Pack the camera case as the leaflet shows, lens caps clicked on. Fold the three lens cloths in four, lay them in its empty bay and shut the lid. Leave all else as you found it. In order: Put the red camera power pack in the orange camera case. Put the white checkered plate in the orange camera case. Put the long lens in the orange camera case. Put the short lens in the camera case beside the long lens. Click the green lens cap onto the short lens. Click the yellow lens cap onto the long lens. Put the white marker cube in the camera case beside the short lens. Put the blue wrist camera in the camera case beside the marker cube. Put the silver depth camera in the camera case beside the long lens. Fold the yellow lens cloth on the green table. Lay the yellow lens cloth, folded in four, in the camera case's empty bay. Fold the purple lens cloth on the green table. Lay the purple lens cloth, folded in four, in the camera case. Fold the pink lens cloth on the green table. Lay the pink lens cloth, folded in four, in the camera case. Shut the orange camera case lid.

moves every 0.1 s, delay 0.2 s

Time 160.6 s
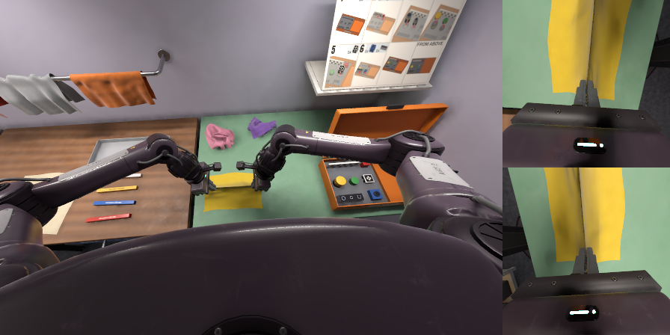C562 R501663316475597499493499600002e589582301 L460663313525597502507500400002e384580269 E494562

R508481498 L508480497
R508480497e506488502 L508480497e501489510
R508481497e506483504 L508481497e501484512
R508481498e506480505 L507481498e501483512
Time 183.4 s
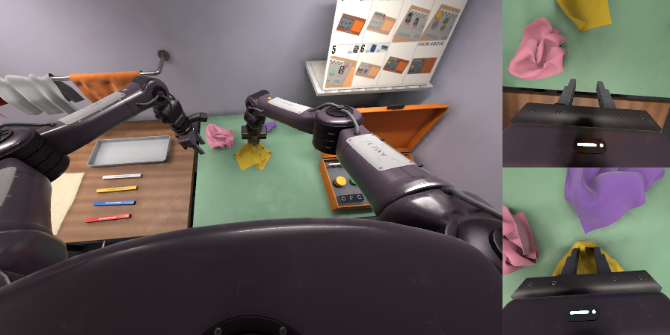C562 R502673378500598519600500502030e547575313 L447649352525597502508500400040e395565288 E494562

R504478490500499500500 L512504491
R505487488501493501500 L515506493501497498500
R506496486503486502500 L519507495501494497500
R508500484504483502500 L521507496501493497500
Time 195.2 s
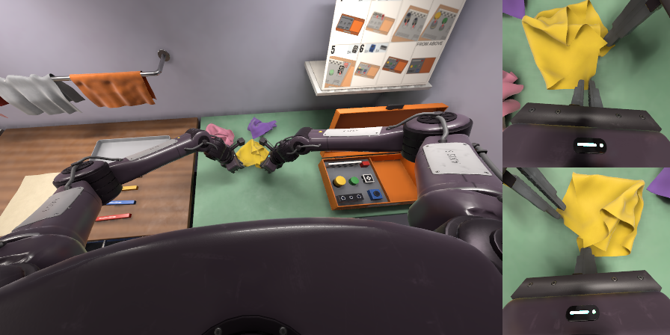C562 R511676347462590521548499588000e593570304 L488676346541590518540500408008e407589286 E494562

hold
L498503499
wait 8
R501498499500500499530 L498499499
R501493499 L498494499
R500489499500500500500 L499489499
R499488498 L500488498500500500495
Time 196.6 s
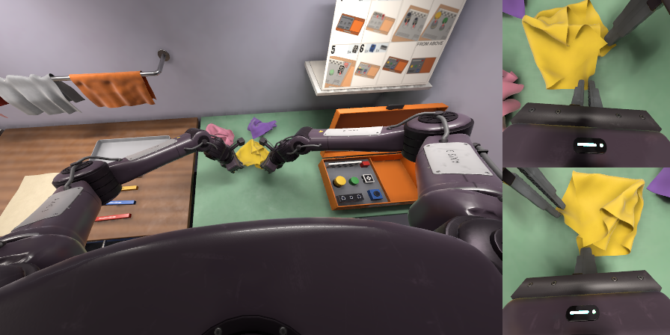C562 R511676346462590521548499588000e593570304 L487676346540590518540500408006e407589286 E494562

R499492499 L500492498
R500497499
hold
hold
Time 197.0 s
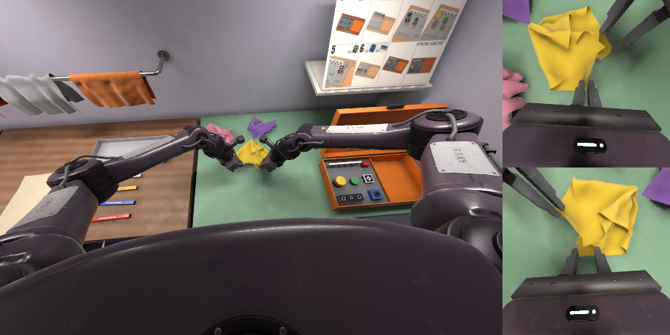C562 R511672346462590521548499588030e595568303 L487672346540590517540500408005e406587286 E494562

hold
hold
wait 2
R500502499497500495497
R501505498494500490500
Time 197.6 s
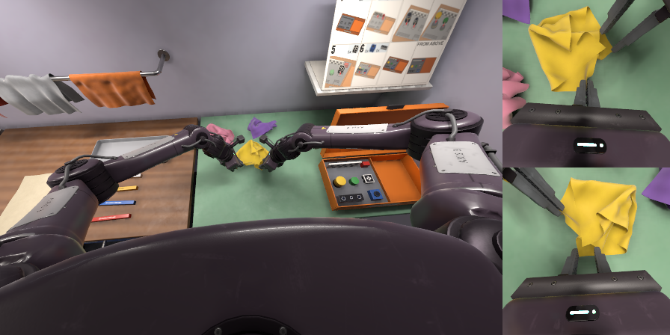C562 R511672346462590521548500588030e595568303 L487672346540590517540500408002e406587286 E494562

R500505499494500488500
R501505498493500487500
R501504498493500487500
R501504498494500489500
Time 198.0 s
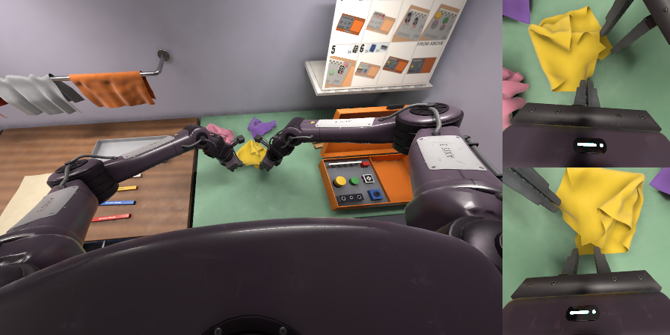C562 R512675346478597512547500588027e585568309 L487672346540590517540500408002e406587285 E494562

R501502498496500493500
hold
hold
hold
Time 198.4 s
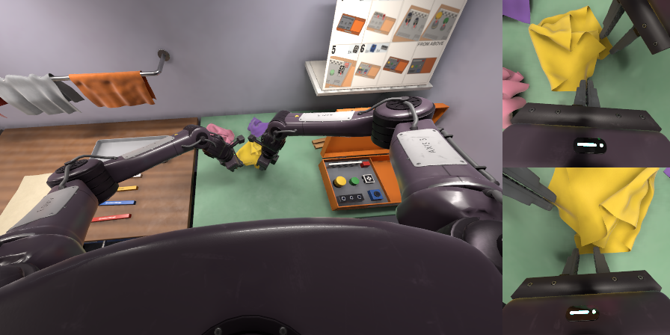C562 R512676345488599506547500588027e578568312 L487672346540590517540500408002e406587285 E494562

hold
hold
R500501499
R500502499
R500502499
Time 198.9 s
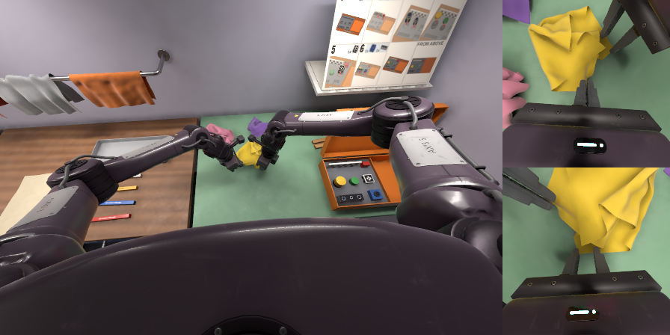C562 R512676345488599506547500588027e577568312 L487672346540590517540500408002e406587285 E494562

R500502499
R500503498
hold
R501503498
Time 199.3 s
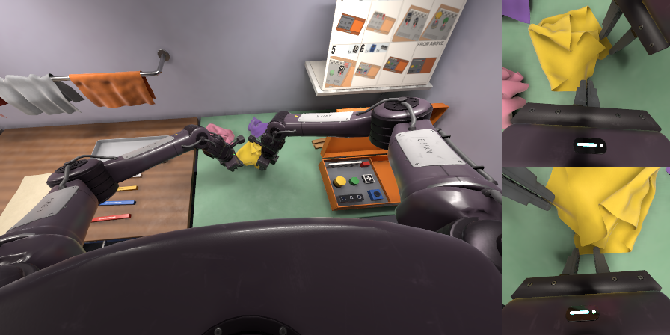C562 R512677346488599506547500588027e577569312 L487672346540590517540500408002e406587285 E494562

R501503499500500500494
R501502499
hold
hold
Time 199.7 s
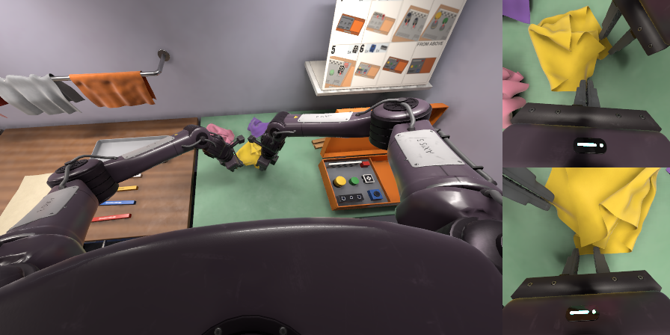C562 R512677346488599506547500588027e577569312 L487672346540590517540500408002e406587286 E494562

hold
hold
R501502498500500500496
hold
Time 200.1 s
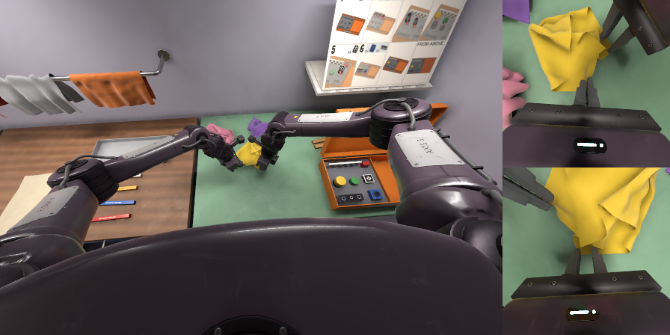C562 R512677346488599506547500588021e577569312 L487672346540590517540500408002e406587286 E494562

hold
hold
R501501498500500500495
hold
R500502498
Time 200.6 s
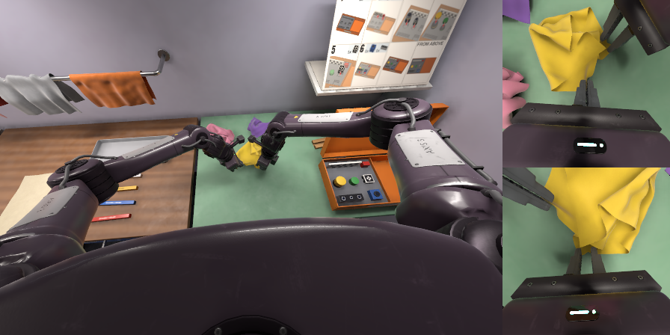C562 R512677346488599507547500588013e577569312 L487672346540590517540500408002e406587286 E494562

hold
R501502498499500500496
hold
hold
hold
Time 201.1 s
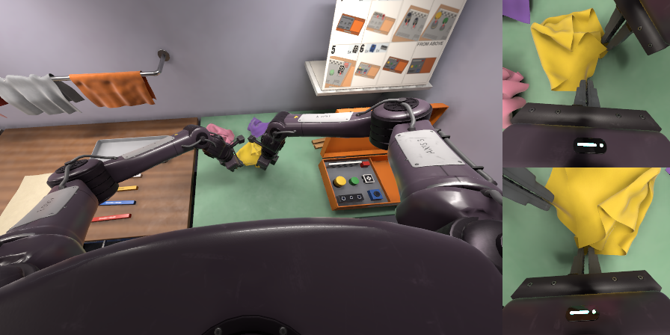C562 R512677346488599506548500588007e577569312 L487672346540590517540500408002e406587286 E494562

R501502498500500499497
hold
hold
hold
hold
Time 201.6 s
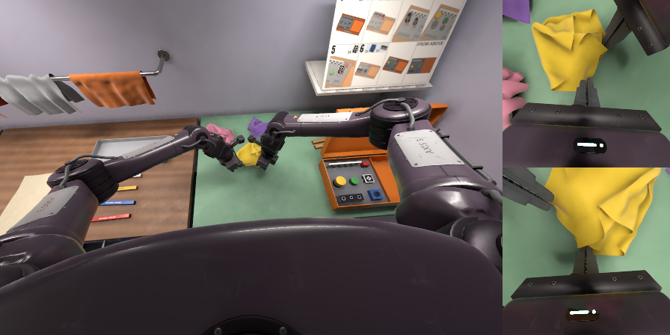C562 R512677346489599506547500588002e576569312 L487672346540590517540500408002e406587286 E494562

hold
R501503498
hold
R501502498
hold
hold
hold
hold
hold
R501503498
hold
R501502498
hold
hold
hold
hold
hold
R501503498
hold
R501502498
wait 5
R501503498
hold
hold
R501502498
hold
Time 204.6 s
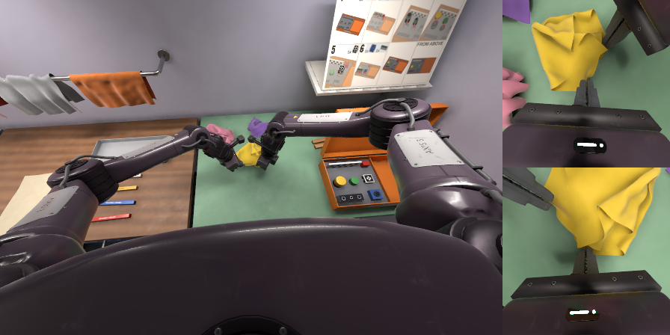C562 R512677346489599506547500588002e577569312 L487672346540590517540500408002e406587286 E494562

hold
hold
hold
hold
R501503498
hold
hold
R501502498
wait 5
R501503498
hold
hold
R501502498
hold
hold
R503492497 L498492497
R506483497 L496485496
R506477498 L494482495
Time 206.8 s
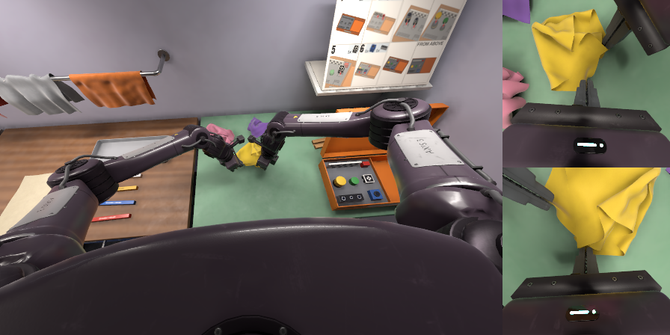C562 R512677345489599506547500588002e577569312 L487672345540590517540500408002e406587285 E494562

R506476498 L495482494
R506476498 L495482495
R506477498500499501500 L495482494
R506481497500494501500 L494482491500502500500
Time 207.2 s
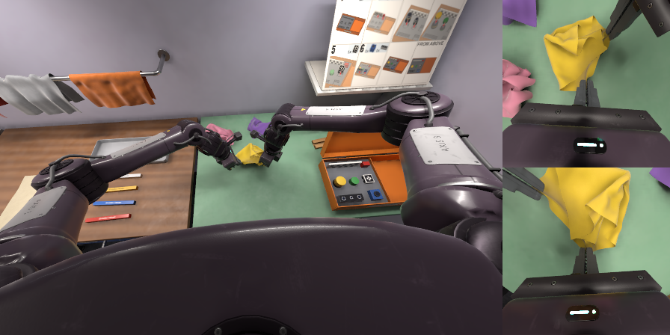C562 R515667345489599506547500588002e582565311 L485664344540590518540500408002e402585284 E494562

R505483496500489501500 L494481487500504501500
R504485495500486501500e506488499 L494479486500505501500
R504485495500486502500e506487499 L494479486499505501500
R505485495500486502500 L494480485499504501500
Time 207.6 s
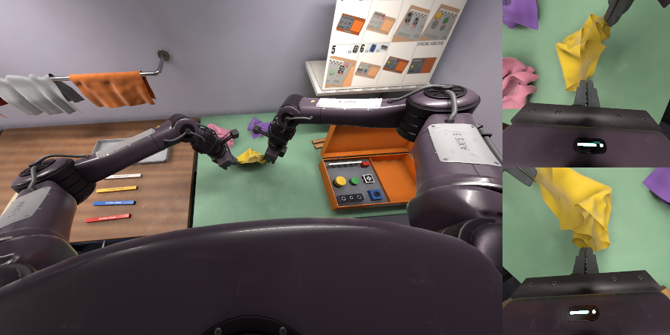C562 R517659344487599505537500593002e587560310 L482656340540590516537501407002e397582283 E494562

R505485496500487502500 L494480486500504501500
R505485496500487502500 L494479486500505501500
R505485496500486502500 L494480485499505501500
R504484495500486501500 L494480486499505501500e492488499
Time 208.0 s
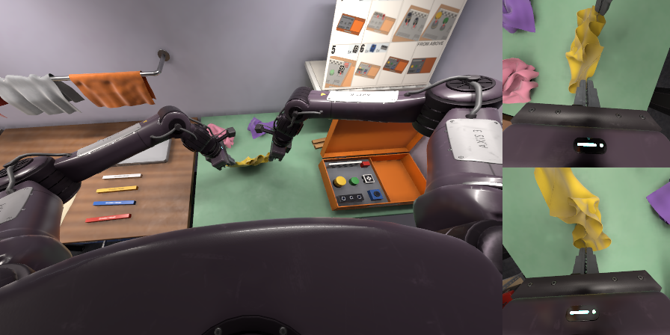C562 R519653342483598502517501599002e591555309 L480647334540591513530501405002e393578281 E494562

R505485495501486501500 L494480486
R505485496501487502500 L498480484500499500500
R505485495500487502500 L503480482500495500500
R505484495500486502500 L505481482500493500500
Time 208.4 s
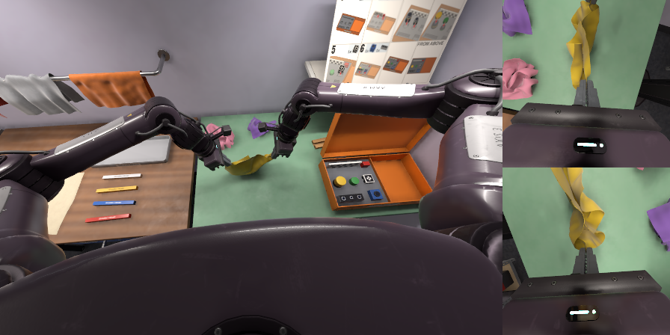C562 R522646341481598499496500600002e594551307 L477638328539591511526500403002e389573280 E494562

R505484495500486502500 L506481483500493500500
R505479496500488501500 L506481482500493500500e497489502
R506474496500488500500 L505481482500492500500e497483504
R506471495500488500500 L504481482500492500500e498481505
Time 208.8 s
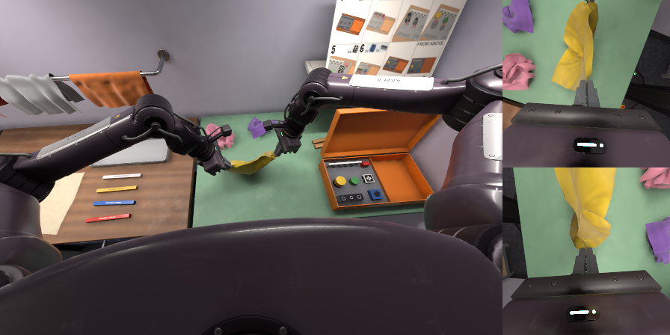C562 R524639339478597495475500597002e597547305 L479630320538591515535500406002e387571278 E494562

R506471495500489500500 L505481482500493500500e499481506
R506471495500489500500 L505481482500493500500e501480507
R506471495500489499500e500483498 L505481481499493500500e502479508
R507472495500489499500e498477497 L505480481499493500500e504477509
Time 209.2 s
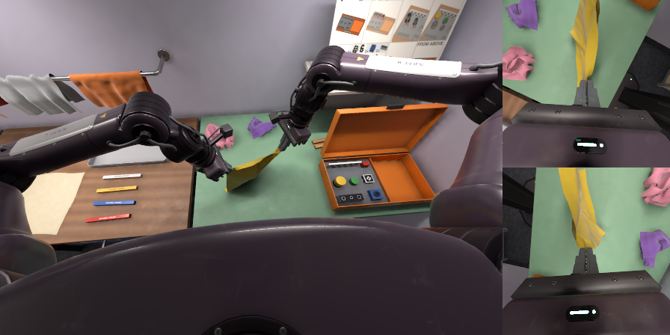C562 R526627338479597491459499591002e600542303 L481622313536591520546501411002e386563280 E494562

R506474495499489500500e497474496 L505482483500493500500e506478508
R503483496499493500500e497483498 L503489489500495500500e504486505
Re497494501
hold
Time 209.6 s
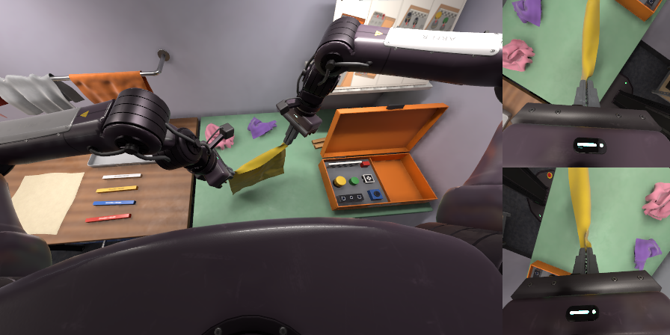C562 R529615336481598488445500583002e600532301 L483614306534591523555501417002e387553284 E494562

hold
hold
hold
hold
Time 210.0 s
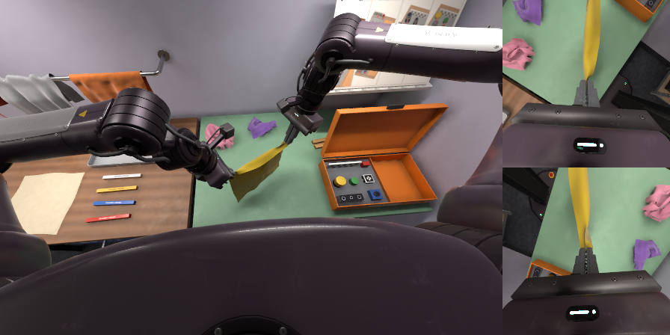C562 R529615336482598487444500583002e599530300 L483614306534591523556500417002e388552284 E494562

hold
hold
hold
hold
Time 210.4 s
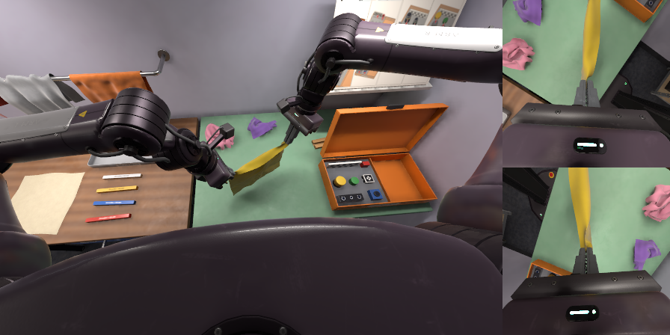C562 R529615336482598487444500583002e599531301 L483614306534591523556500417002e388552284 E494562

hold
hold
hold
R500499499
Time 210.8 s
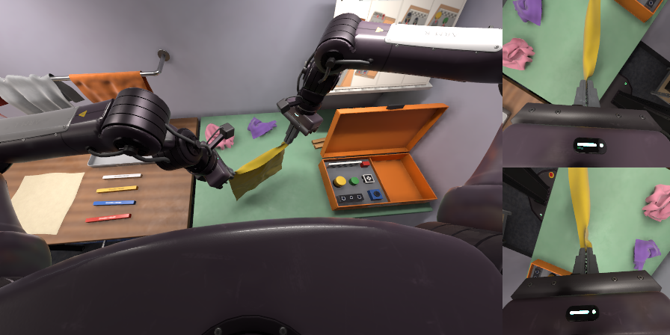C562 R529615336482598487444500583002e599531300 L483614306534591523556500417002e388552284 E494562

hold
hold
hold
hold
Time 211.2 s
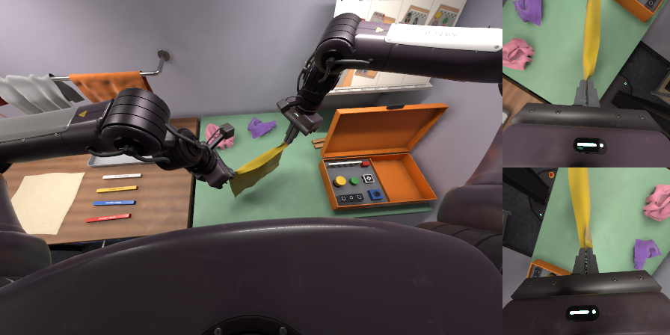C562 R529615336482598487444500583002e599531301 L483614306534591523556500417002e388552284 E494562

hold
hold
hold
hold
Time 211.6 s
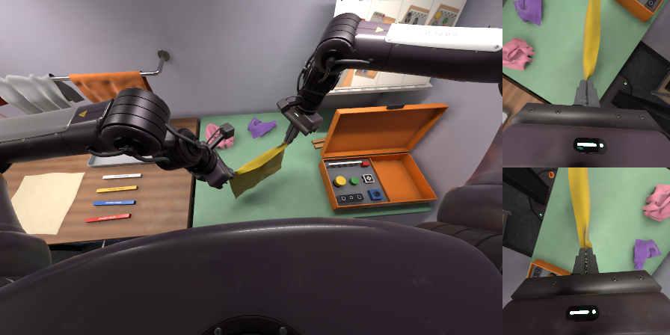C562 R529615336482598487444500583002e599531301 L483614306534591523556500417002e388552284 E494562

hold
hold
hold
hold
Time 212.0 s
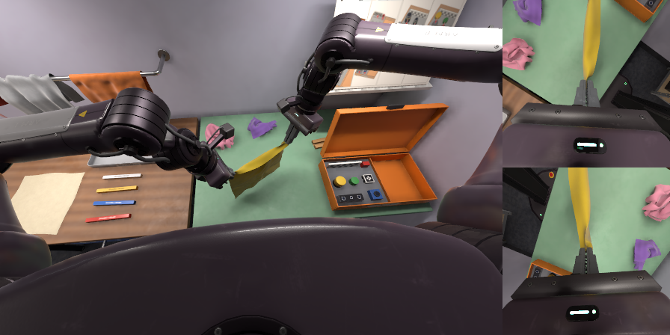C562 R529615336482598487444500583002e599531301 L483614306534591523556500417002e388552284 E494562

R497505503501500500500 L497505502
R494510507 L494511506
R493512508 L493514508
R492512509 L493514509
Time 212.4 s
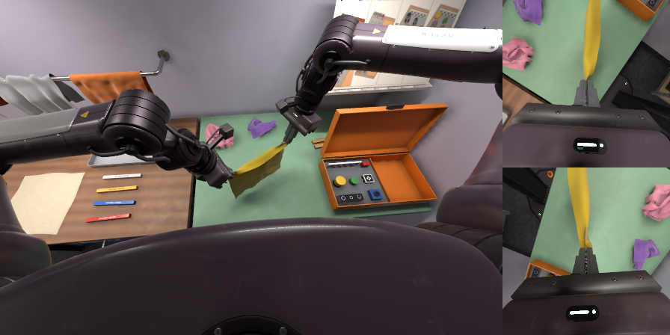C562 R528617337482598488444500583002e599531301 L482616307533591523556500417002e387553284 E494562

R492514510 L492515510
R491515511 L491515511
R491515512 L491516512
R491516513 L490516513
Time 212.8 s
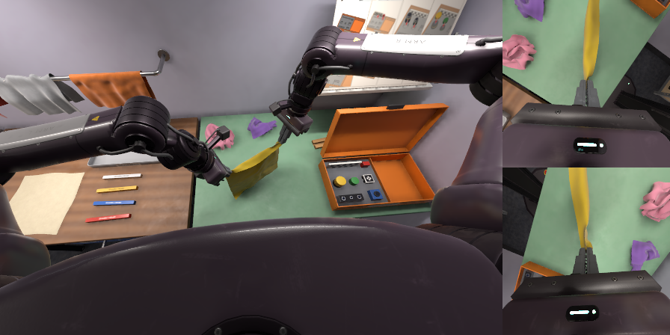C562 R525623342482598488444500583002e594533305 L479622311534591523556500417002e385556280 E494562

R491516513 L491516513
R491516512 L491515513
R491516512 L491516512
R491515512 L491516512
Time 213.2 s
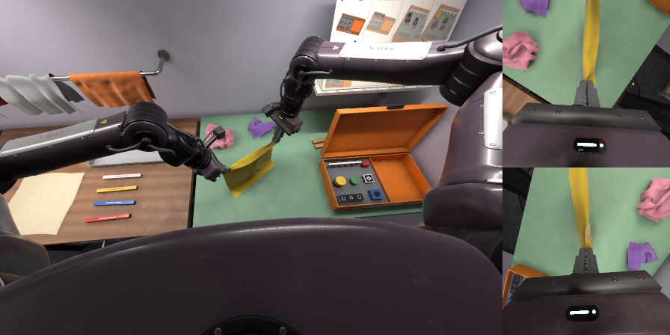C562 R521630348482598488444500583002e588537309 L475630318534591523556500417002e383559277 E494562

R491515512 L491516512
R491516513 L491515513
R491516513 L491515513
R491515512 L491515513
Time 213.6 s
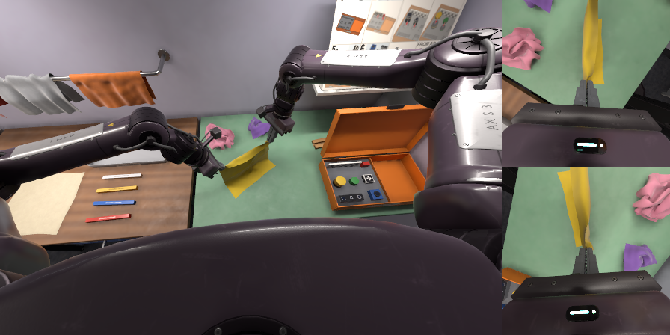C562 R517637354482598488444500583002e581541313 L471637323534591523556500417002e382562275 E494562

R491515512e477508507 L491516512e501502501
R491516512 L492516512
R491515513 L491515513
R492514512 L492515511
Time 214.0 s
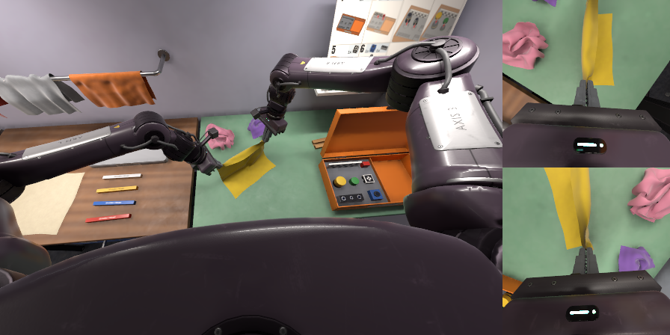C562 R513645360482598488444500583002e572545316 L467645329534591523556500417002e382564275 E494562

R496508507 L496509507
L499502501
R501499498
R501499498
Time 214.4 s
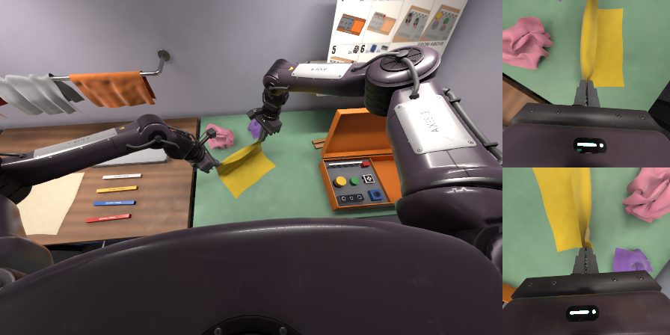C562 R510650364482598488444500583002e564549317 L465650334534591523556500417002e383566275 E494562

hold
hold
R501500499 L501499500
L502499500
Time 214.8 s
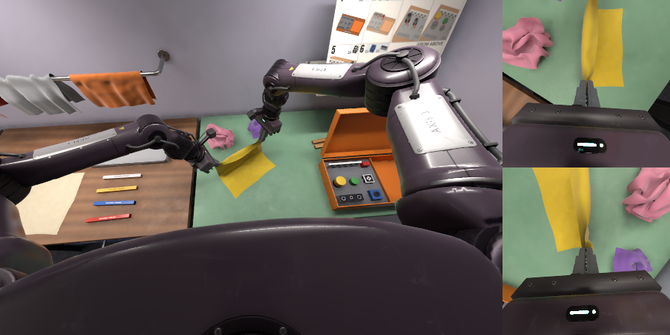C562 R510650364482598488444500583002e564549318 L465650334534591523556500417002e383566275 E494562

R502499498
hold
hold
hold
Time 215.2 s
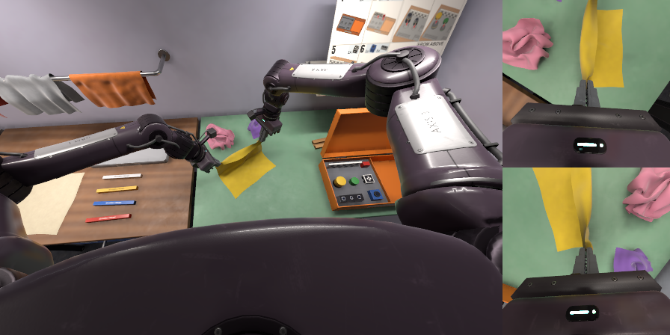C562 R510650364482598488444500583002e564549318 L465650334534591523556500417002e383566275 E494562

hold
hold
hold
hold
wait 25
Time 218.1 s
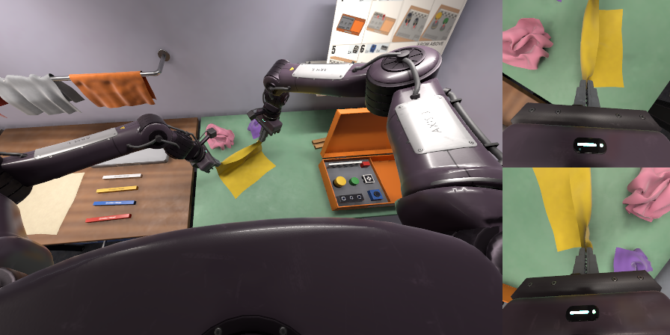C562 R510650364482598488444500583002e565549318 L465650334534591523556500417002e383566275 E494562

hold
hold
hold
hold
hold
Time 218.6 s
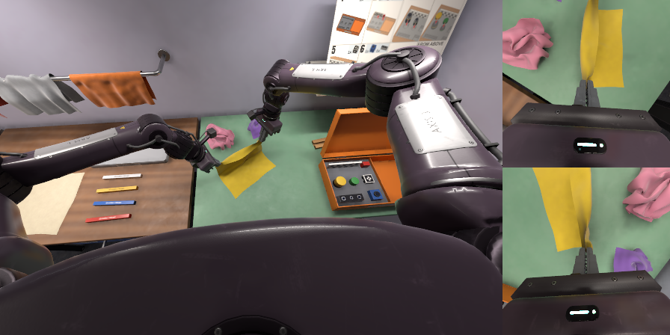C562 R510650364482598488444500583002e565549318 L465650334534591523556500417002e383566275 E494562

hold
hold
hold
hold
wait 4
